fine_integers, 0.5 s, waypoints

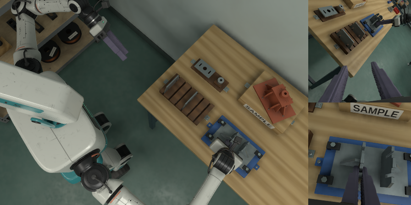R 559 -442 61, 49 9 -87, 18 -98 0, 6. L 400 121 225, 19 -78 -60, -42 -62 66, 53. Base. Camera 225 -338 1155, 16 22 -96, 81 -59 0
55943,-44187,6123,-29804,-2641,-7988,583,40022,12127,22533,22189,-3968,4541,5293,0,0,0

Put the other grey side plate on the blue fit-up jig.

55941,-44185,6122,-29807,-2612,-8179,2083,40046,12086,22572,22175,-3961,4547,5222,-62,-2,5
